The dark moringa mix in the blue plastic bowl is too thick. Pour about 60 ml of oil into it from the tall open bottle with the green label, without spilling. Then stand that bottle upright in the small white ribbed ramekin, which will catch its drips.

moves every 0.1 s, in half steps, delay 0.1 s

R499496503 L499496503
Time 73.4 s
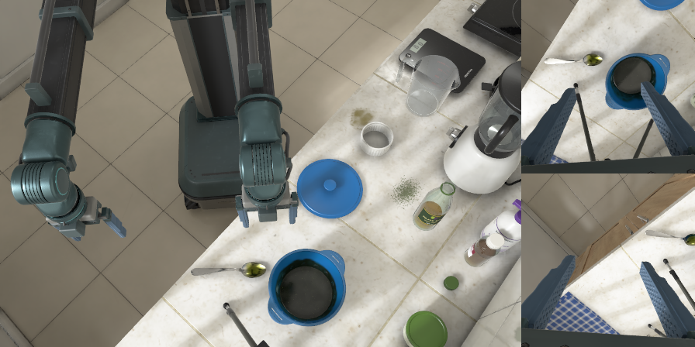C564 R407716319500600500600500507080e404653344 L489716324500600500600500506080e489653349

R500496504497500499500 L509496504497498499500
R499496510494500499500 L522496505494496499500
R499494517490500499500 L543494509490494499500
R499494522488500500500 L560494512486492500500
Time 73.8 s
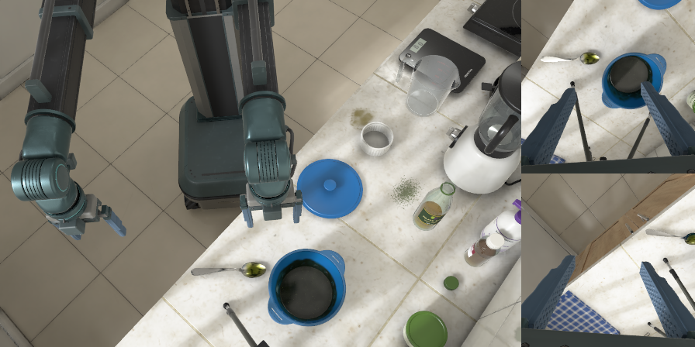C564 R406716320501600496600499507080e403653348 L494716325500600497600500508080e492653352

R499494524484500501500 L577492518480488498500
R500492526481500500500 L592490523475484497500
R498490532478500499500 L604486527472482494500
R497486537476500499500 L606482530472484494500
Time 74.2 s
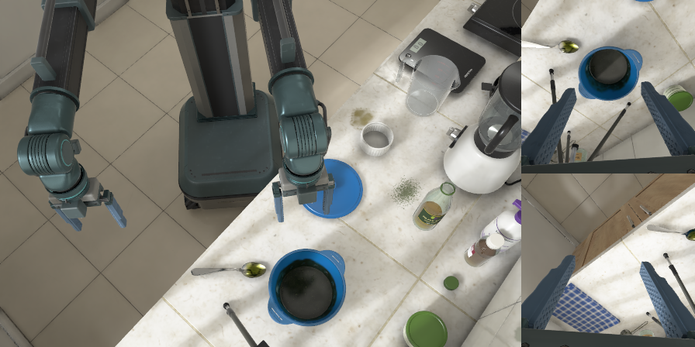C564 R406715324501599485600500507080e403653357 L509715328502599483599501517080e502653361

R497484540475500497500 L604480534472484494500
R496480543475500497500 L602478538474484493500
R498478542473500498500 L597474543473482491500
R496476543474500500500 L597472546473482491500
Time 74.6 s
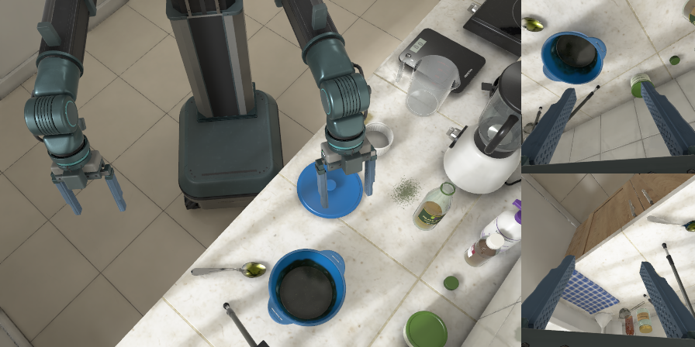C564 R406712332502595468600500506080e402653375 L531711335510593466596500528080e516653378

R496474543474500500500 L596470551475482490500
R497472544473500498500 L593468555474484488500
R498470546473500498500 L588464558474484488500
R496468547473500498500 L586462562475482487500
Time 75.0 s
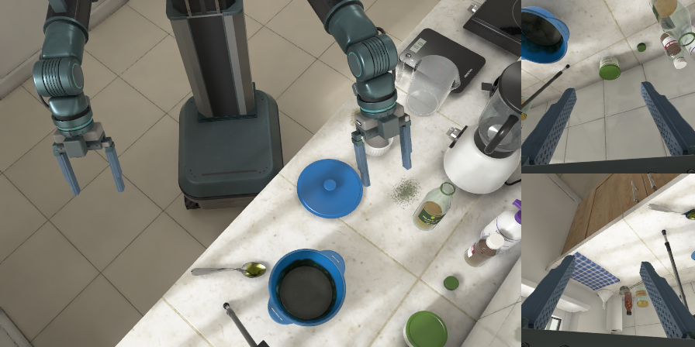C564 R405707342503586448600500506080e400653399 L553705347523583449591500541080e529653402

R497468544476500499500 L581460562478482488500
R497470540480500498500 L575460564478484488500
R496472535481500500500 L567462562480486487500
R496476531483500499500 L556464559481488488500
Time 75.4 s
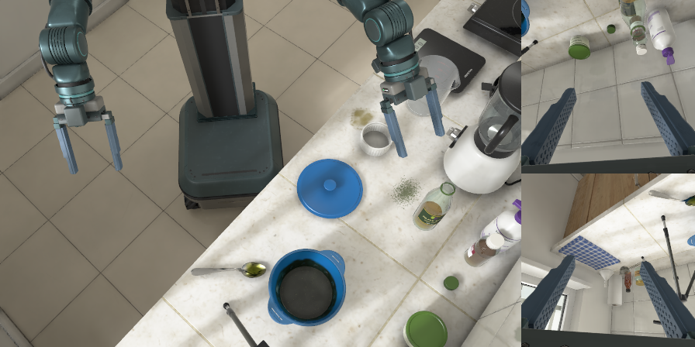C564 R404701350504577436600500506080e400653415 L569698359536572440586500551080e534653418

R496478528486500500500 L543470551485490491500
R498482523488500500500 L532476539489492493500
R499486517493500500500 L520482525494494494500
R498492508 L510490513498496497500
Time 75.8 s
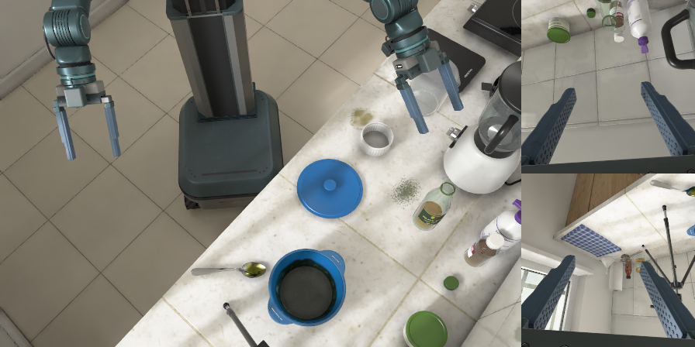C564 R404698354504571430600500506080e399653422 L576693367542564436583500556080e535653426

hold
L498496501
hold
R499498503
R499502503 L498502501
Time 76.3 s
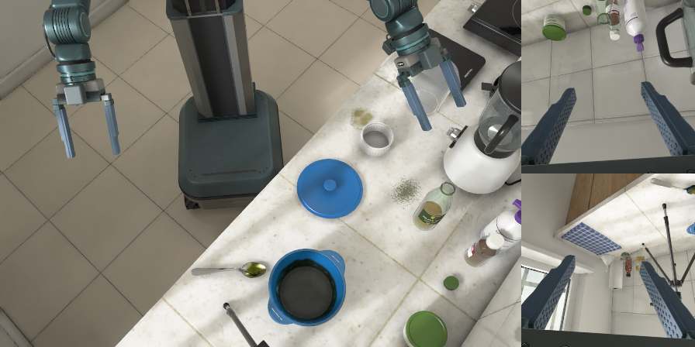C564 R404697355504571429600500506080e399653424 L577693367544564437582500557080e535653428

R499512503e498514501 L498512501e500514500
R499522503e498524501 L499522503e500524500
R499530503e498534501 L499530503e499534503
R499536503e498540501 L499536503e500540500
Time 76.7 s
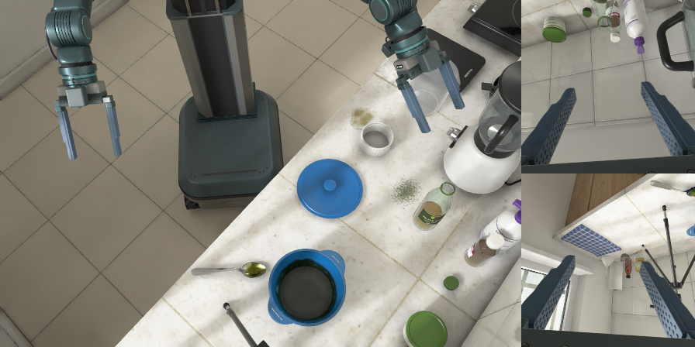C564 R404701355504571430600500506080e399657424 L577696367544564437582500557080e535657428

R499544503e499542498 L498544501e502542499
R498552501e500546496 L498550501e501546497
R498556501e499546494 L499554503e502546496
R498556501e499546494 L499556503e503546498
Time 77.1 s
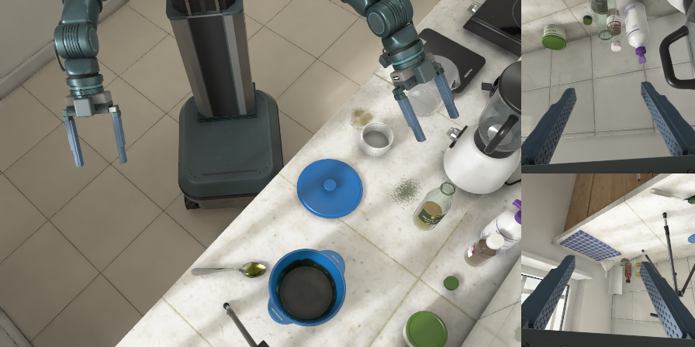C564 R404709355504571430600500506080e399664423 L577705367544564437582500557080e536664427

R499550503e499546498 L498550504e502546499
R499550503e500546500 L498550504e500546500
R498550504e498546501 L499548503e500546500
R499550503e498546501 L498548501e502546499
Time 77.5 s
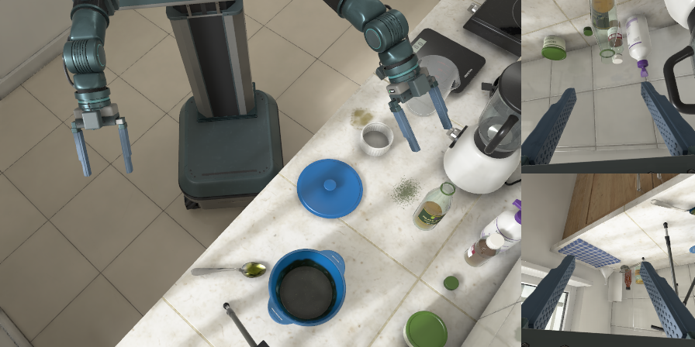C564 R404719355504572431600500506080e399674423 L577715368543565438582500557080e536674427

R499552503e499546498 L498552501e501546497
R499552503e499546498 L498552501e502546499
R498548501e500546500 L499548503e500546500
R498548501e500546500 L499546503e501546502
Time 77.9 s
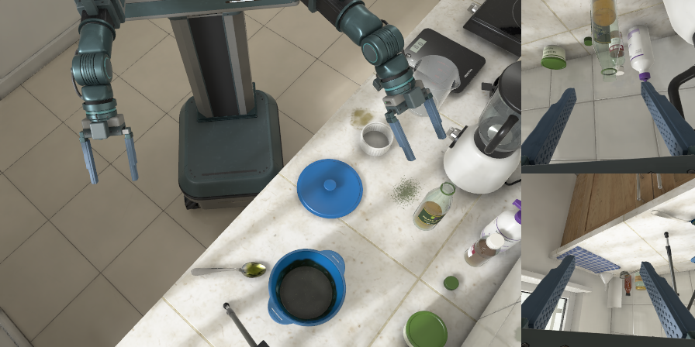C564 R404730355504572431600500506080e399684423 L577725367543565438582500557080e536684427

R499550503e500546500 L499548503e500546500
R499550503e499546498 L498550501e502546499
R499550503e499546498 L498550501e502546499
R498550501e499546498 L499550503e500546500
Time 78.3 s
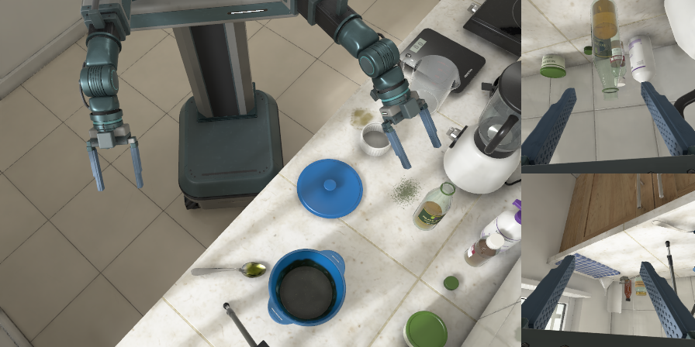C564 R404739355504572431600500506080e399694423 L577735367543565438582500557080e536694427

R498550501e499546498 L499548503e500546500
R498552501e499546498 L499550503e502546499
R499550503e500546500 L498550501e502546499
R499552503e500546500 L498550501e502546499
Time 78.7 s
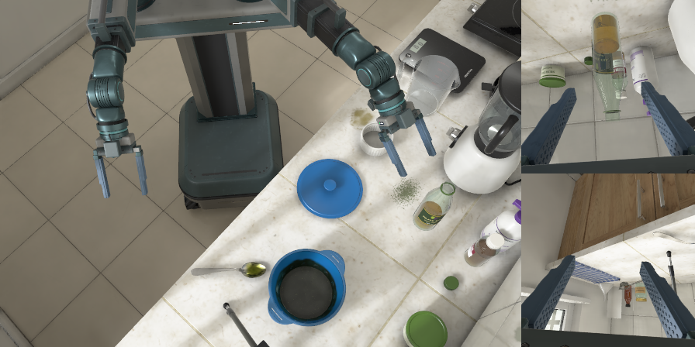C564 R404751355504572431600500506080e399707423 L577746368543565438582500557080e536707427

R499552503e500546500 L498550501e502546499
R498550501e499546498 L499550503e500546500
R498550501e500546500 L499550503e500546500
R499548503e500546500 L499548503e500546500
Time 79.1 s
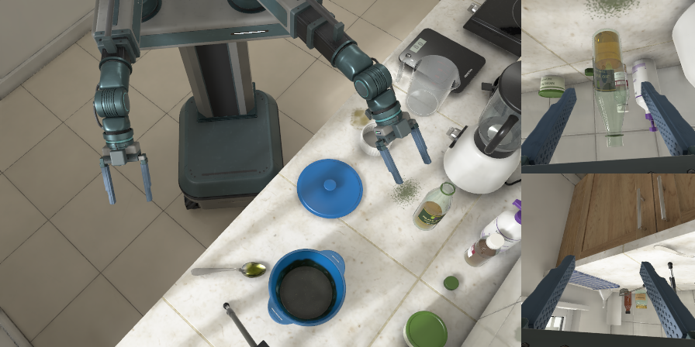C564 R404761355504572431600500506080e399717423 L577757367543565438582500557080e536717427

R499548503e500546500 L498548501e500546500
R499548503e500546500 L498546501e500546500
R500544500e499546503 L498542501e499546503
R500536500e499544506 L499536503e498544504
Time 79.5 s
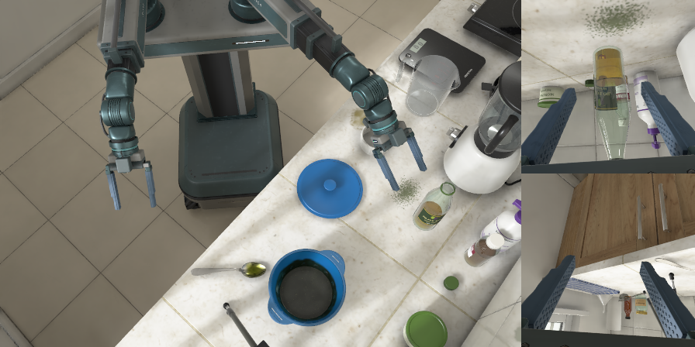C564 R404769355504572431600500506080e399724423 L577765367543565438582500557080e536724427

R499526503e498532504 L499526503e499532503
R499516503e499520503 L499514503e501520502
Re498510501 L498504501e500508500
Le500504500
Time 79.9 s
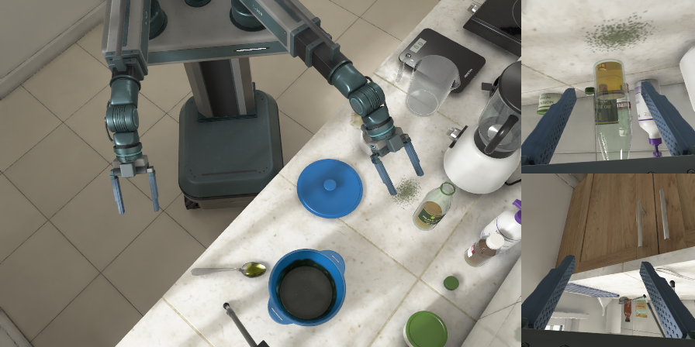C564 R404776355504571430600500506080e399731424 L577772368544564437582500557080e535731428

hold
L499498503
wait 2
L506498494
L514498482
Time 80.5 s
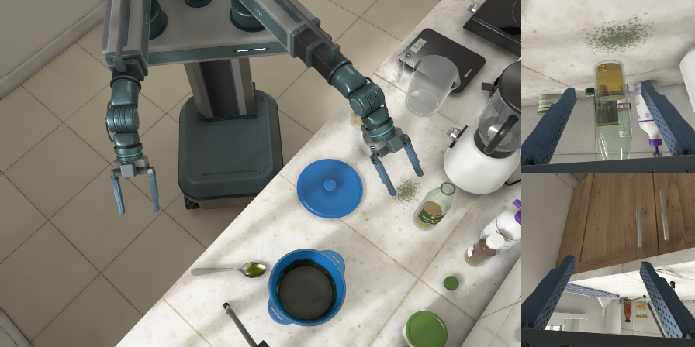C564 R404776355504571430600500506080e399731424 L577772368544564437582500557080e536731427

L527498464
L538496451
L544496442
L545496439
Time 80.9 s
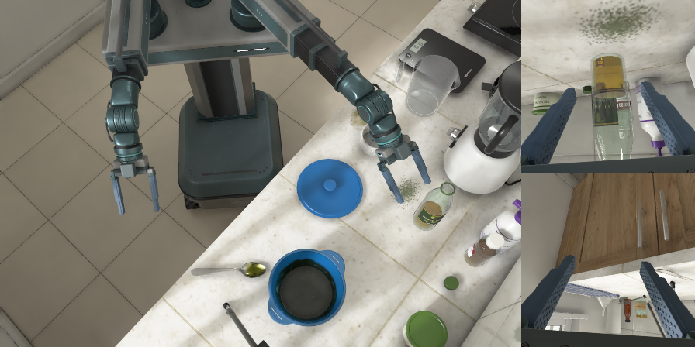C564 R404776355504571430600500506080e399731424 L583772359544564437582500557080e543731418

L541498444
L534496453
L524496464
L517496475
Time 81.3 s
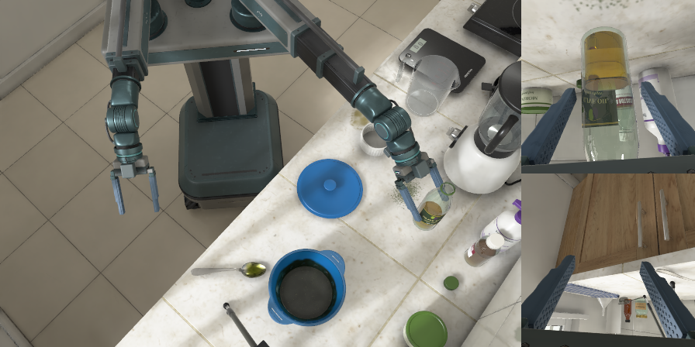C564 R404776355504571430600500506080e399731424 L590772349544564437582500557080e549731409

L509496485
L504496495
hold
L499496503500500500495
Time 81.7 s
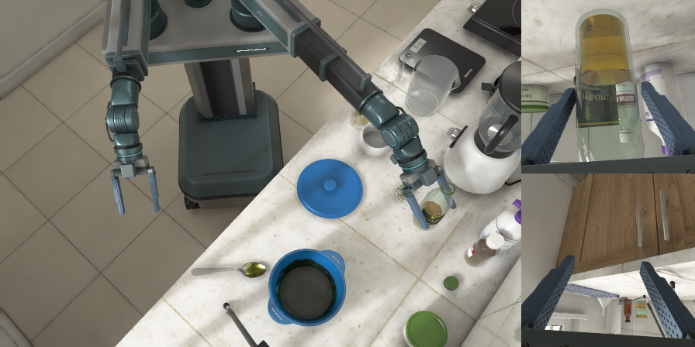C564 R404776355504571430600500506080e399731424 L593772345544564437582500557080e552731405

hold
hold
hold
L499496503500500500495
hold
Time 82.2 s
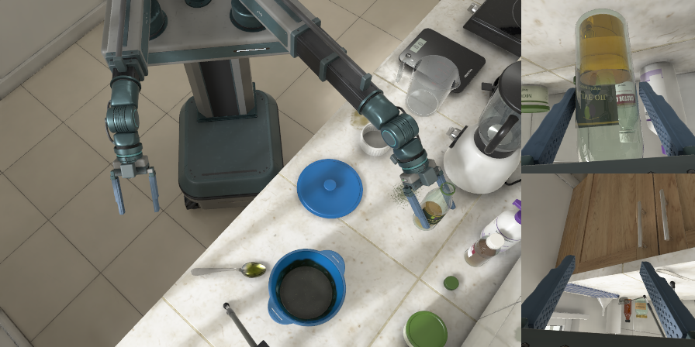C564 R404776355504571430600500506080e399731424 L593772345544564437582500557075e552731405

L498496501500500500495
hold
L498496501500500500495
hold
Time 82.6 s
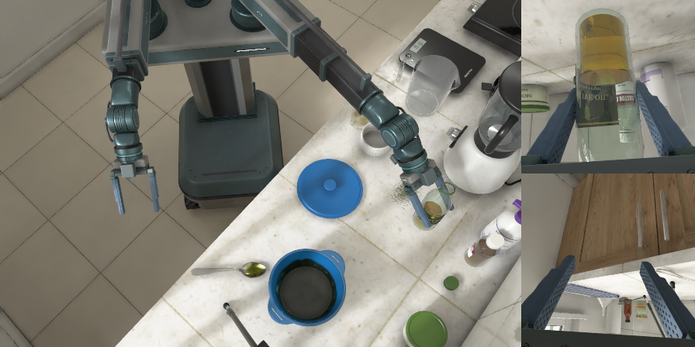C564 R404776355504571430600500506080e399731424 L593772345544564437582500557060e552731405

L499496503500500500495
hold
hold
hold
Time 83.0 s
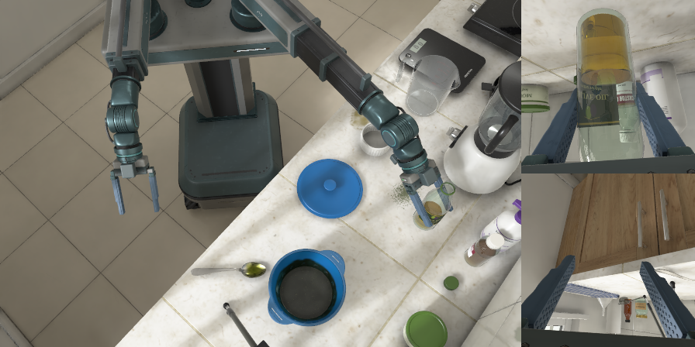C564 R404776355504571430600500506080e399731424 L593772345544564437582500557058e552731405

L499496503500500500495
hold
R499492503 L499492503
R499478503e498482501 L499478503e498482501
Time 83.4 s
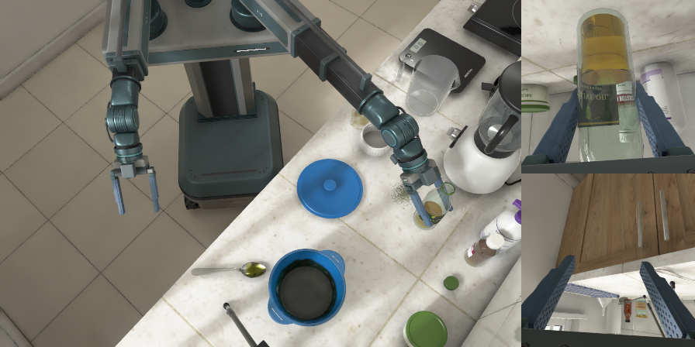C564 R404776355504571430600500506080e399731424 L593772345544564437582500557058e552731405

R498460501e498466501 L497458502e498466501
R497446502e499454503 L497444502e497454502
R498442504e499452506 L497440502e496452505
R499446503e499454503 L499442503500500500500e498454504
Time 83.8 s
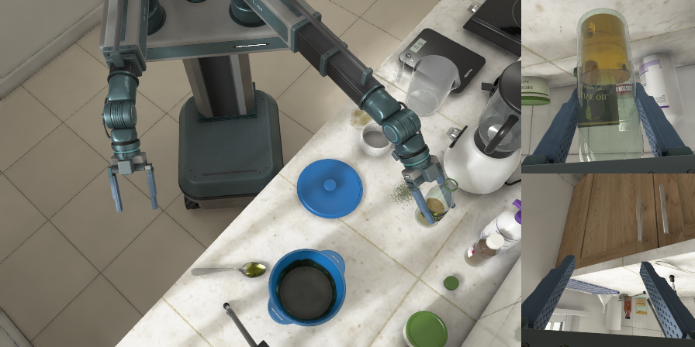C564 R404770355504571429600500506080e399725424 L593765345544564437582500557058e552725405

R499454503e499456498 L499452503e500456500
R498472501e499472498 L499470503e502472499
hold
hold
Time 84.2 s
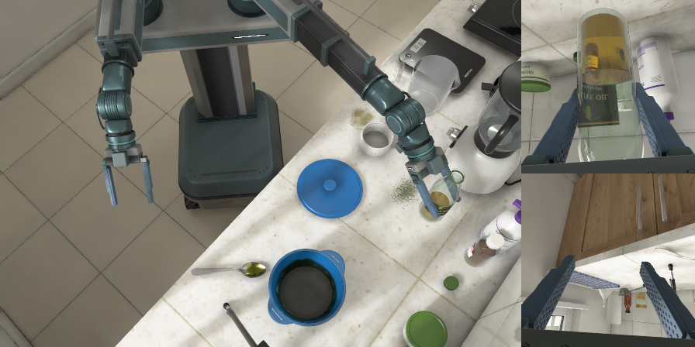C564 R404761355504571430600500506080e399716424 L593756345544564437582500557058e552716405

hold
hold
L497496502502502496500
L493496500506504491500
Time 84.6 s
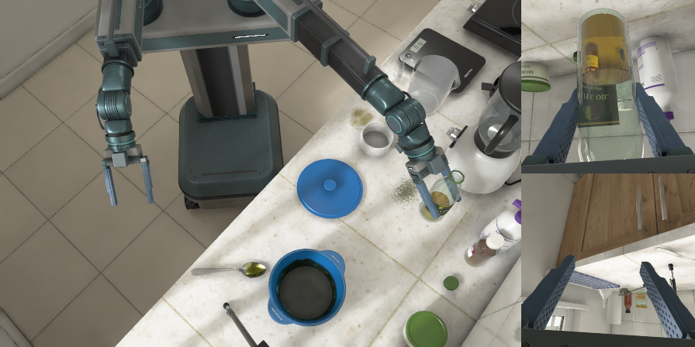C564 R404761355504571430600500506080e399716424 L593757345544564437582500557058e552716405

L487496499510508486500
L483496496513510483500
L477496493515512479500
L471496487520514476500
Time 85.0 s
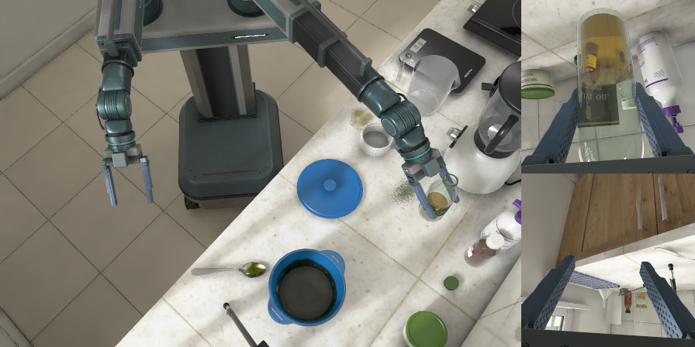C564 R404761355504571430600500506080e399716424 L591757344547564439585487551058e547716403

L464496485521516473500
L462496484524516474500
L458496482524516474500
L456496478525516475500
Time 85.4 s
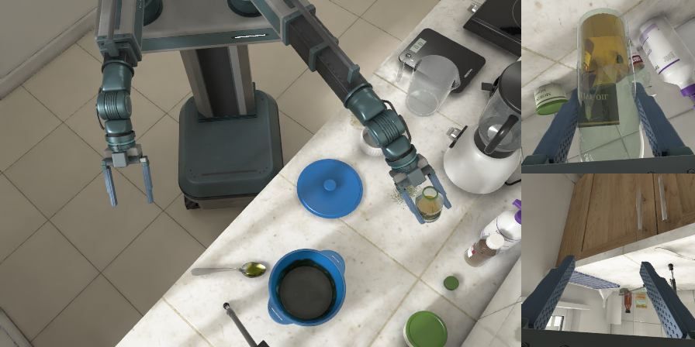C564 R404761355504571430600500506080e399716424 L585757341552564443585466540058e540716398

L455496476525516475500
L452496476526516477500
L450496472526516477500
L450496472526516477500
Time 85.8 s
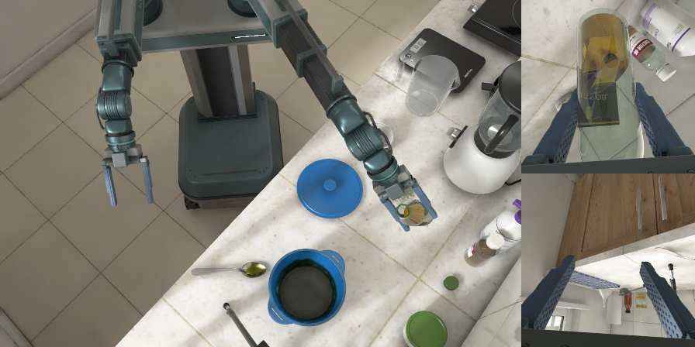C564 R404761355504571430600500506080e399716424 L576757336557564448581446522058e530716391

L450496472527514479500
L451496474527514479500
L451496471527516479500
L454496472528516480500
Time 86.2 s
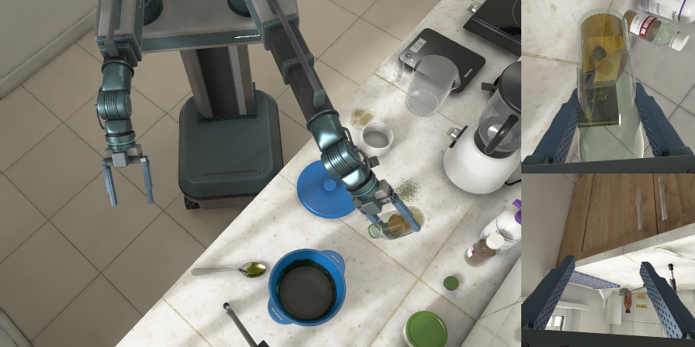C564 R404761355504571430600500506080e399716424 L565757329562564454572431502058e519716382

L457496473528516480500
L460496473529516482500
L462496474531516481500
L468496475532516483500
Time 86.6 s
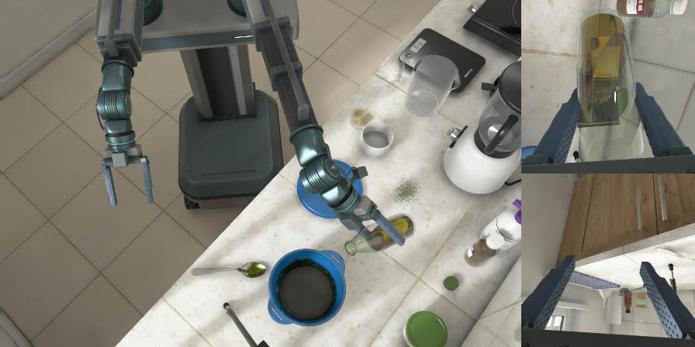C564 R404761355504571430600500506080e399716424 L555757323566564461559423476058e508716371

L475496478530514484500
L478496480530514484500
L484496486528514485500
L490496487524512490500
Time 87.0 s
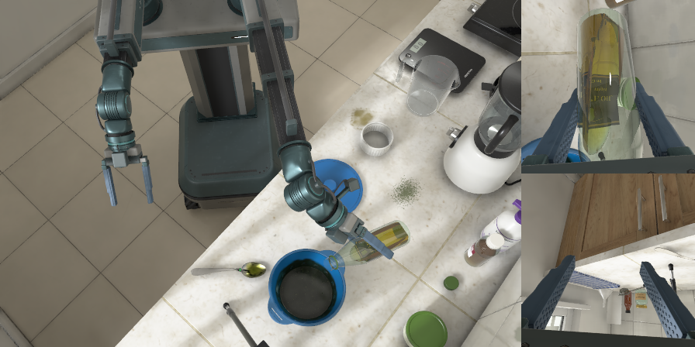C564 R404761355504571430600500506080e399716424 L550757318570564467546425453058e503716362

L495496492520510490500
L499496494516508492500
L502496499513506494500
L502496499510504496500
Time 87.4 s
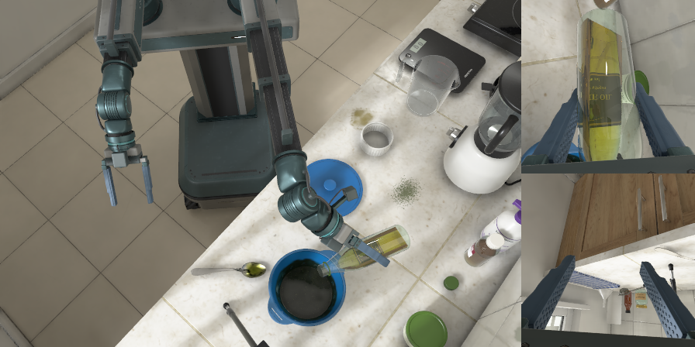C564 R404761355504571430600500506080e399716424 L549757316572564471538430440058e501716358

hold
hold
hold
hold
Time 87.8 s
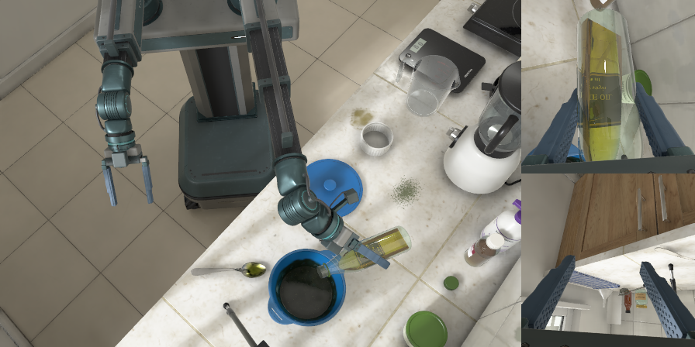C564 R404761355504571430600500506080e399716424 L550757315572564472537431437058e501716357

hold
L499494506
hold
hold
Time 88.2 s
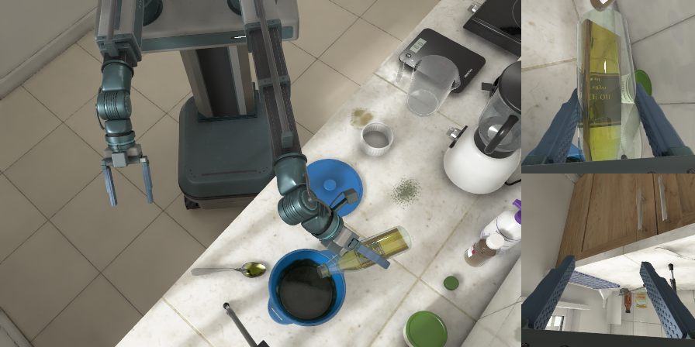C564 R404761355504571430600500506080e399716424 L550757316572563472537431437058e501716358

hold
hold
hold
hold
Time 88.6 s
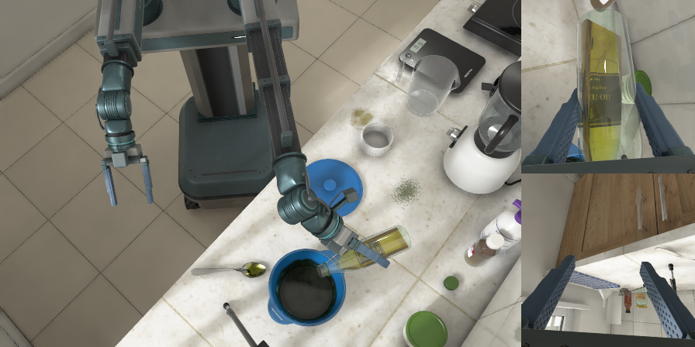C564 R404761355504571430600500506080e399716424 L550757316572563472537431437058e501716358

hold
hold
hold
hold
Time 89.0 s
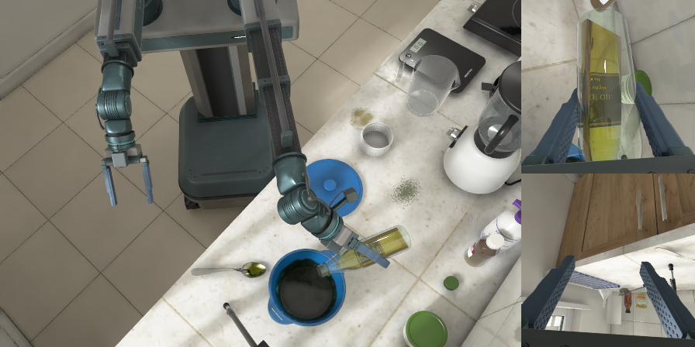C564 R404761355504571430600500506080e399716424 L550757316572563472537431437058e501716358

L502496499505506497500
L505496492513512494500
L507496489517516494500
L507496484521518492500
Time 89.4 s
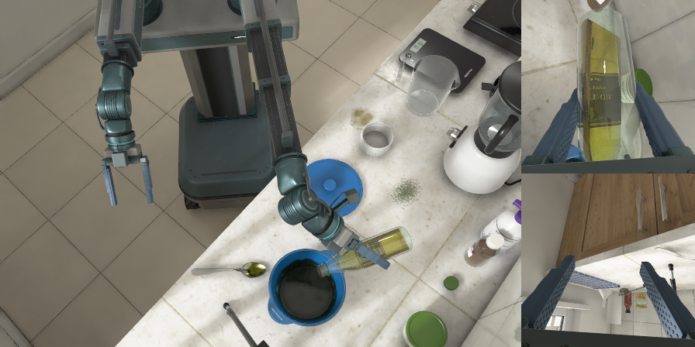C564 R404761355504571430600500506080e399716424 L550756315572563472533433433058e502716357

L506496482522520491500
L504496481522520491500
L504496483521518492500
L504496483518516491500
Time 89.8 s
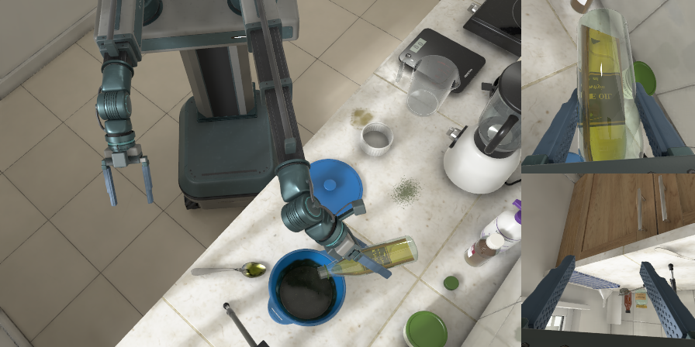C564 R404761355504571430600500506080e399716424 L552757310572563472517445418058e503716352

L501494487515512493500
L500496493510508496500
L499496498
L500496500502502499500
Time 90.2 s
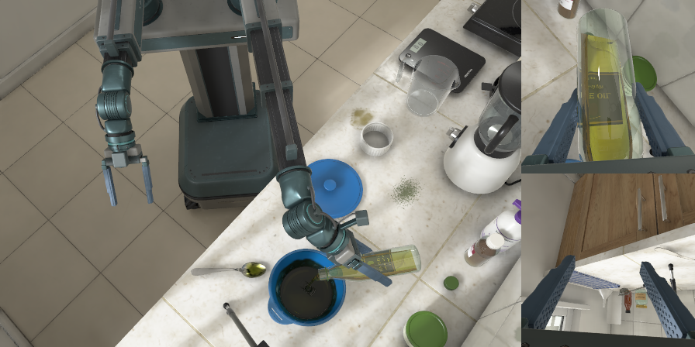C564 R404761355504571430600500506080e399716424 L552757308572563472509452413058e504716350

hold
hold
hold
hold
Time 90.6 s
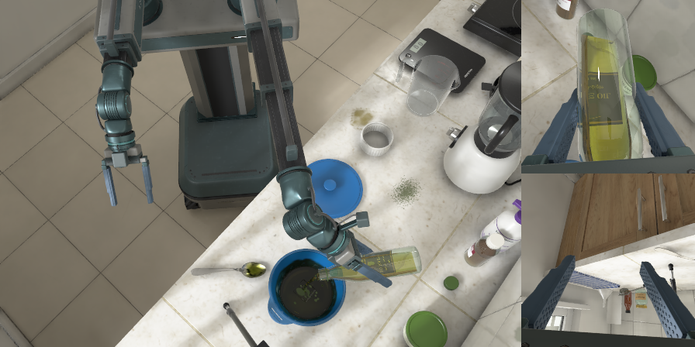C564 R404761355504571430600500506080e399716424 L552756308572563472508453412058e504716350

hold
hold
hold
hold
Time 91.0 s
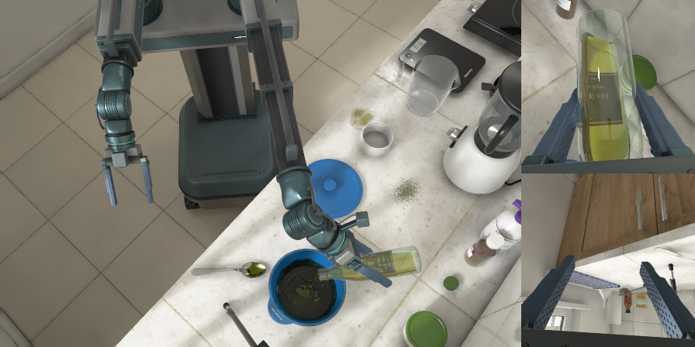C564 R404761355504571430600500506080e399716424 L552756308572563472508453412058e504716350

hold
hold
hold
hold
